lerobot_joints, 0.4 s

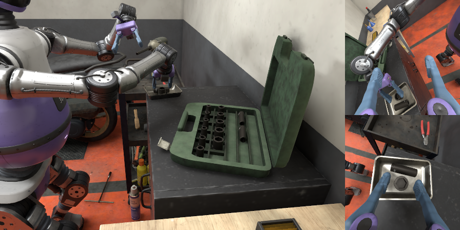R joints 81 -1 -71 51 -85 73 -44, 592 113 62, -2 57 -82, 100 4 0, 56. L joints 65 38 -33 109 108 -82 139, 444 95 242, 1 -84 -55, -95 16 -26, 100. Torso joints 200. Camera 499 -980 485, 12 88 -47, 99 -12 2
{"right_j1.pos": 80.9, "right_j2.pos": -1.1, "right_j3.pos": -71.1, "right_j4.pos": 51.5, "right_j5.pos": -85.4, "right_j6.pos": 73.5, "right_j7.pos": -44.1, "right_grip.pos": 56, "left_j1.pos": 64.8, "left_j2.pos": 38.2, "left_j3.pos": -33.2, "left_j4.pos": 108.9, "left_j5.pos": 107.8, "left_j6.pos": -82.2, "left_j7.pos": 138.8, "left_grip.pos": 100, "t1.pos": 199.6}

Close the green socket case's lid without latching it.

{"right_j1.pos": 83.8, "right_j2.pos": 7.5, "right_j3.pos": -69.0, "right_j4.pos": 59.9, "right_j5.pos": -85.4, "right_j6.pos": 73.9, "right_j7.pos": -37.9, "right_grip.pos": 56, "left_j1.pos": 64.8, "left_j2.pos": 38.1, "left_j3.pos": -33.2, "left_j4.pos": 108.9, "left_j5.pos": 107.7, "left_j6.pos": -82.2, "left_j7.pos": 138.9, "left_grip.pos": 100, "t1.pos": 199.6}
